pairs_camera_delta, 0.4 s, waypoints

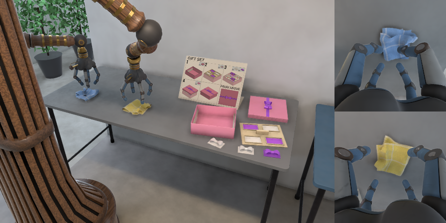R -183 -98 1649, 3 86 52, -43 -46 78, 137, tips 0 -82 179, 75 0 179, 0 74 179, -72 0 179. L -531 -196 1814, 3 86 51, -98 13 -16, 62, tips 0 41 179, 41 0 179, 0 -41 179, -40 0 178. Base. Camera 858, -3 -86 -52

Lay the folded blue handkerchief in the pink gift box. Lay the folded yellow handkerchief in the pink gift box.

R: position x=-10 y=-2 z=+6 rotation rx=+0.2 ry=+9.5 rz=+5.3 grip=-31 thumb thumb_x=+0 thumb_y=+15 thumb_z=+0 index index_x=-19 index_y=+0 index_z=+0 middle middle_x=+0 middle_y=-19 middle_z=+0 ring ring_x=+19 ring_y=+0 ring_z=+0 | L: position x=-18 y=+3 z=+14 rotation rx=-0.1 ry=+0.5 rz=+0.3 grip=+1 index index_x=+0 index_y=+0 index_z=+0 middle middle_x=+0 middle_y=+0 middle_z=+0 ring ring_x=+0 ring_y=+0 ring_z=+0 | base forward=+0 left=+0 turn_left=+0.0
